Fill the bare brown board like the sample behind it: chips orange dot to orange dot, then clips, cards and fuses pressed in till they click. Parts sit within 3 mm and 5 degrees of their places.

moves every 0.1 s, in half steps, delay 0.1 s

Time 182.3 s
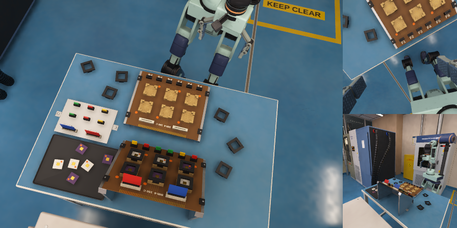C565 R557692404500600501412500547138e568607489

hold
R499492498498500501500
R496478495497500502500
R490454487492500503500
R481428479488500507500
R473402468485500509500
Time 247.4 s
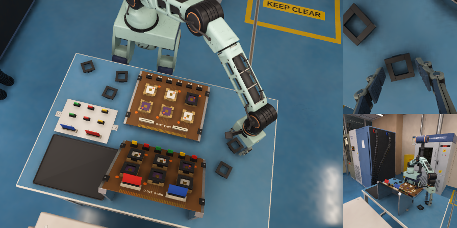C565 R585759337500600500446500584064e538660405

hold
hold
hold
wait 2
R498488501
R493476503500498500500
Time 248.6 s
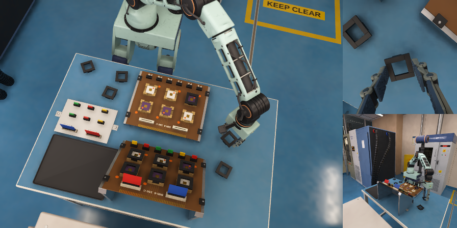C565 R574751342501600499434501575051e530644410

R399478560503454501500
R397480559503452503500
R400486558502454504500
R412496553501458502500
R427506543503464501500
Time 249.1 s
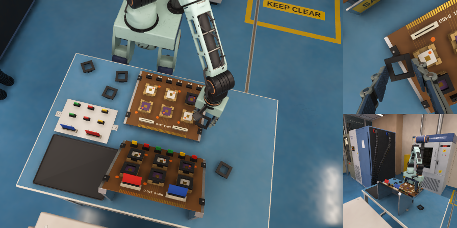C565 R547745358501600499409501541051e512624421

R453516528503476501500
R477520512501490502500
R493512503501496502500
hold
hold
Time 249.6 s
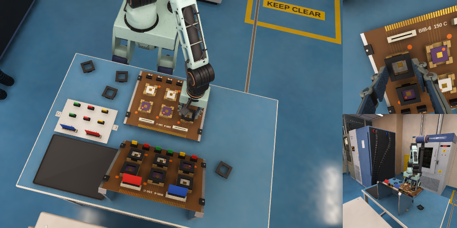C565 R536748365500600500403500522051e506621424

hold
R501504502
R501506502500502500500
R501508502
R500510500
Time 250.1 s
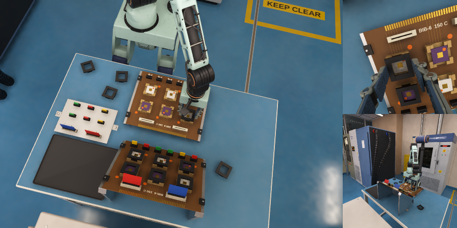C565 R536749365500600500403500523051e506621424

R500512500
R500516500
R500518500
R500516500
R500520500
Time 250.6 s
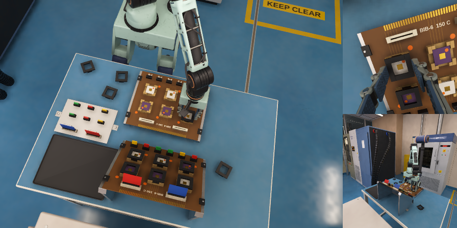C565 R536751365500600500403500523051e507622422

R500524500
hold
hold
hold
R500512500
R500504500
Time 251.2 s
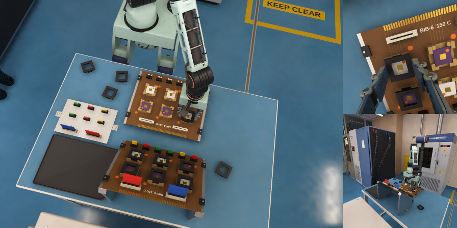C565 R536752365500600500403500523051e507622422

R500500500
R500496500
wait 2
R500496500500500500515
R500498500
hold
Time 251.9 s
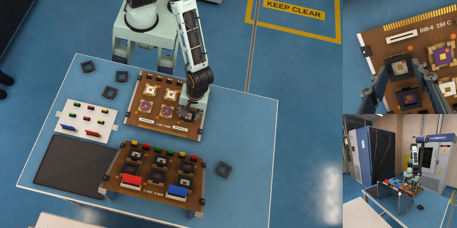C565 R536752365500600500403500523051e507622423

hold
hold
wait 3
R500494500
R500480500
R500464500
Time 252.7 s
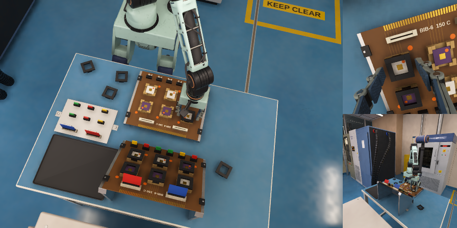C565 R536751365500600500403500523066e506622423

R500450500
R500456500
R500476500
R500494500
hold
